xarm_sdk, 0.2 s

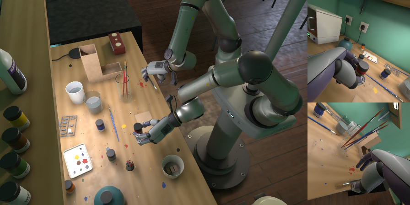R 454 -187 877, -3 -29 -96, 82 -56 15, 50, tips 16 18 137, 26 85 138, 6 85 138, -11 30 88. L 617 76 885, 60 -57 -57, -69 -73 1, 25, tips 16 -30 136, 24 -71 137, 5 -72 138, -11 -28 70. Camera 727 551 1690, -22 -58 -79, -94 35 0
right.set_servo_cartesian([453.5, -186.6, 877.1, 171.3, 14.9, 53.3])
right.set_gripper_position(402)
right.move_thumb(16.2, 18.3, 137.0)
right.move_index(25.6, 85.0, 137.9)
right.move_middle(5.5, 84.6, 137.5)
right.move_ring(-10.9, 30.5, 87.8)
left.set_servo_cartesian([616.9, 76.2, 885.4, 179.2, -55.5, -42.7])
left.set_gripper_position(201)
left.move_thumb(16.3, -29.9, 136.3)
left.move_index(24.2, -70.5, 137.5)
left.move_middle(5.5, -72.3, 138.0)
left.move_ring(-11.0, -27.7, 70.4)

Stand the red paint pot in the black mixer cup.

right.set_servo_cartesian([448.6, -203.3, 874.7, 173.1, 21.6, 72.4])
right.set_gripper_position(401)
right.move_thumb(16.4, 18.3, 137.1)
right.move_index(25.9, 84.8, 137.9)
right.move_middle(5.5, 84.4, 137.5)
right.move_ring(-10.8, 30.5, 87.9)
left.set_servo_cartesian([652.1, 116.4, 896.3, 180.0, -55.3, -31.9])
left.set_gripper_position(81)
left.move_thumb(19.2, -59.1, 125.6)
left.move_index(23.2, -55.2, 132.4)
left.move_middle(5.5, -58.0, 132.0)
left.move_ring(-11.0, -27.7, 70.3)
